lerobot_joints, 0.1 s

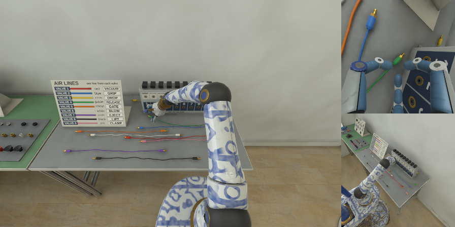R joints 2 55 28 86 3 19 11, 640 271 893, 28 46 -84, 96 -11 26, 28, tips 0 -22 133, 19 11 133, -19 11 133. Torso joints 572. Base. Head 0 48. Camera 19 151 1595, 67 0 -74, 0 -100 0
{"j1.pos": 1.6, "j2.pos": 54.6, "j3.pos": 28.1, "j4.pos": 86.2, "j5.pos": 3.2, "j6.pos": 19.2, "j7.pos": 10.6, "grip.pos": 20, "thumb_x.pos": 0.0, "thumb_y.pos": -21.7, "thumb_z.pos": 132.9, "index_x.pos": 19.0, "index_y.pos": 11.0, "index_z.pos": 132.9, "middle_x.pos": -19.2, "middle_y.pos": 11.2, "middle_z.pos": 132.8, "t1.pos": 572.2, "forward.pos": 0.0, "left.pos": 0.0, "turn_left.pos": 0.0, "pan.pos": 0.0, "tilt.pos": 47.9}

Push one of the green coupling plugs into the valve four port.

{"j1.pos": -2.0, "j2.pos": 57.4, "j3.pos": 25.4, "j4.pos": 83.4, "j5.pos": 4.0, "j6.pos": 16.4, "j7.pos": 13.7, "grip.pos": 20, "thumb_x.pos": 0.0, "thumb_y.pos": -21.7, "thumb_z.pos": 132.9, "index_x.pos": 19.2, "index_y.pos": 11.0, "index_z.pos": 132.8, "middle_x.pos": -19.3, "middle_y.pos": 11.4, "middle_z.pos": 132.7, "t1.pos": 572.2, "forward.pos": 0.0, "left.pos": -0.1, "turn_left.pos": 0.0, "pan.pos": -0.1, "tilt.pos": 47.9}
